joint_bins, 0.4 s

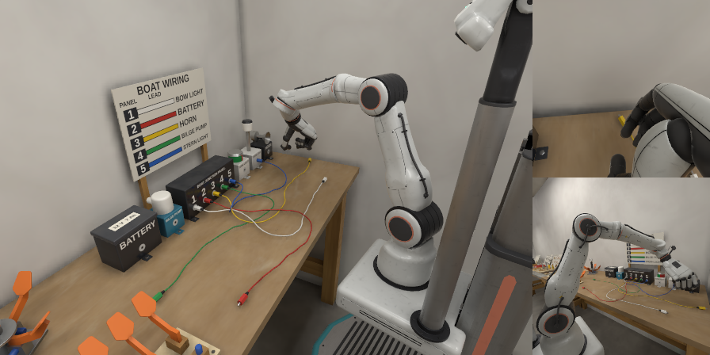R joints 14 19 90 -58 73 98, 662 -271 909, 35 -1 -94, -34 -93 -11, 16, tips 24 40 155, 24 93 157, 9 62 105, -14 57 94, -30 55 84. Torso joints 346. Base. Camera -109 814 1459, 58 -67 -46, -77 -64 -3

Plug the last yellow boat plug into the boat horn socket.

137 135 136 111 143 177 29 128 128 128 128 128 128 128 128 128 128 128 128 128 128 128 128 128 128 128
